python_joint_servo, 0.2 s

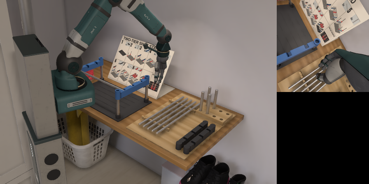R joints 0 31 103 46 -39, 510 -11 198, -47 -38 -80, 62 50 -60, 19, tips 15 30 124, 23 63 125, 6 64 126. Torso joints 698. Base. Camera -290 -1240 929, 43 76 -48, 88 -48 2
arm.servo_j([0.003, 0.540, 1.804, 0.801, -0.678])
arm.gripper.move(0.019)
arm.move_thumb(0.015, 0.030, 0.124)
arm.move_index(0.023, 0.063, 0.125)
arm.move_middle(0.006, 0.064, 0.126)
torso.move(0.698)
base.move(0.000, 0.000, 0.000)

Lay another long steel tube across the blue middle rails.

arm.servo_j([-0.005, 0.561, 1.804, 0.776, -0.902])
arm.move_thumb(0.016, 0.030, 0.124)
